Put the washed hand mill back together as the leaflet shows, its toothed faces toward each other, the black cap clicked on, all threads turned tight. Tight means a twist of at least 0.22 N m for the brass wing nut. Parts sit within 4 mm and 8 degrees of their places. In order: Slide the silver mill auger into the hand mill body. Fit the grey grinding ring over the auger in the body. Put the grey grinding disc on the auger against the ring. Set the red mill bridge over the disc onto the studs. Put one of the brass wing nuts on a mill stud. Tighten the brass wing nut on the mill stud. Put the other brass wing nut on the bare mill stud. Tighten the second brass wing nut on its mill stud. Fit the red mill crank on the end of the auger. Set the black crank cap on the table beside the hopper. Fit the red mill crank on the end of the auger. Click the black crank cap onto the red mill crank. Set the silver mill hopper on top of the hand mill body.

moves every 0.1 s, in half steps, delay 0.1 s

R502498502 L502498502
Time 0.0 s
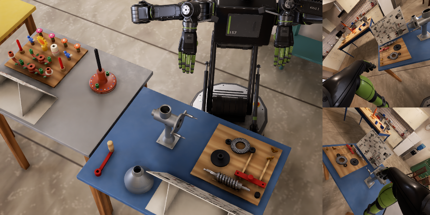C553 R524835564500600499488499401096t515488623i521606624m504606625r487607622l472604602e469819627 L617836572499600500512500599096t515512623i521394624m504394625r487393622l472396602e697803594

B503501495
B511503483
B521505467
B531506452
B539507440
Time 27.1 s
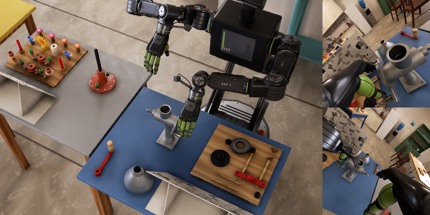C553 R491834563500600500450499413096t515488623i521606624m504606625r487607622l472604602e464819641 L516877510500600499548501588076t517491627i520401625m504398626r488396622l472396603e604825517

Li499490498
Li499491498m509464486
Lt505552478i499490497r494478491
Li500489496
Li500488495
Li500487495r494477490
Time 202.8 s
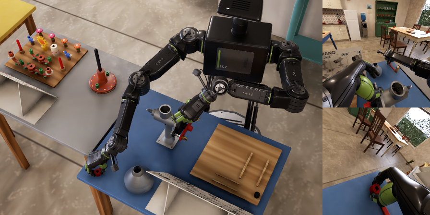C553 R417917475496600499401496488021t515529624i524564625m506566625r490540559l479539553e468854551 L507852506446579529552504585034t515477624i524429625m506429625r490460566l479461560e622825502

R514474527478486498500
R522468538470482497500
R527464543466478496500r499501499l500501499
R535460553463472493500
R546454563457466492500
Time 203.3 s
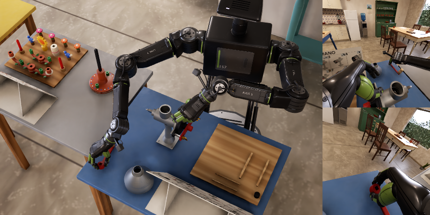C553 R423909484501596471405492471021t516529624i524564625m505566625r490542557l478541551e449850581 L507852506446579529553505585034t515477624i524429625m506429625r490460566l479461560e623825502

R552452572453462490500r500502499l500501499
R556454573454460486500
R557456569454458484500
R558460563454456484500
R544470548464464485500
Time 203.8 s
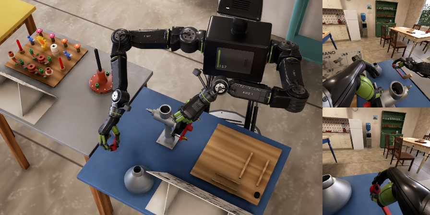C553 R436897499524577441418484446021t514529624i524564625m505566625r490543556l478542550e446846611 L507852506446579529553505585034t515477624i524429625m506429625r490460566l479461560e623825502

R527484529480476488500
R518490515487486492500
R514492511489490494500
R514492511491490494500
R512490514491490496500e503512515 Le496500499
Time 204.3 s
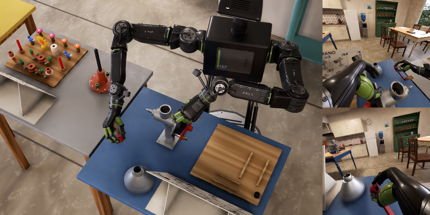C553 R443893505541564435427480434021t513529624i524563625m505566625r490543556l478542550e447843623 L507852506446579529552504585034t515477624i524429625m506429625r490460566l479461560e623825502

R512490514489490496500e507520518
R514490513489488494500e505522517 Le496502499
R514490511489490494500t507528489i497486495
R523488520481482491500
R537482533466470486500e509524520
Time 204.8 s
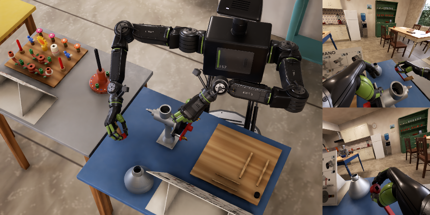C553 R448891508553553434435476428021t513529624i523564625m505566625r490543556l478542550e449848628 L507852506446579529552504585034t515477624i524429625m506429625r490460566l479461560e623825502

R547480545454466484500e503510507
R547478553446466482500e496492489
R546482563444468482500e489480470
R542482570448472485500e487478459
R540478572453474488500
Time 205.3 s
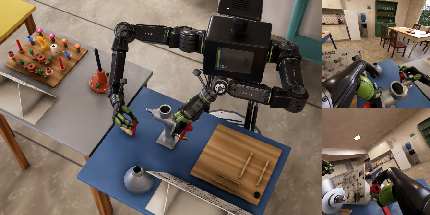C553 R459886521576518438451452427021t515529624i523564625m505566625r490543556l478542550e449848627 L507852506446579529552505585034t515477624i524429625m506429625r490460566l479461560e623825502

R538468572461476489500
R532468562471482493500
R522472547480488497500
R514480527490492498500e497494504
R508490510
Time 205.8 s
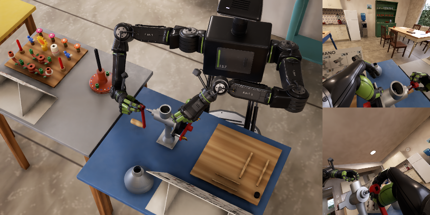C553 R467879537585496448458436436021t517529624i523564625m505565624r490543556l478542550e448847626 L507852506446579529553505585034t515477624i524429625m506429625r490460566l479461560e623825502

hold
hold
Rt502529489m501488495
R506496501500498502500
R511494498499498504500
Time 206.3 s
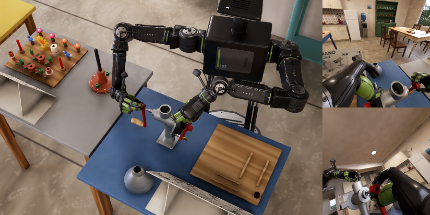C553 R467879538586496449459436435021t517528624i523564625m506565625r490543556l478542550e448846625 L507852506446579529552504585034t515477624i524429625m506429625r490460566l479461560e623825502

R518494491499498508500
R525494486498498510500
R527494485498500510500
R524496488499500506500
R518496491499500504500t501529489
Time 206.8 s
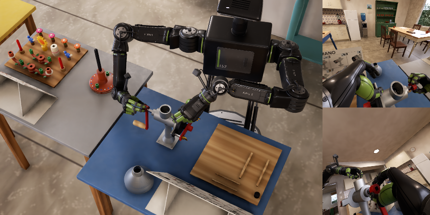C553 R473878534587501450464433436021t517528624i523564625m506565625r490543556l478542550e448846624 L507852506446579529552504585034t515477624i524429625m506429625r490460566l479461560e623825502

R511498496
R509496497
R508496499
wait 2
R508496499
R511496498
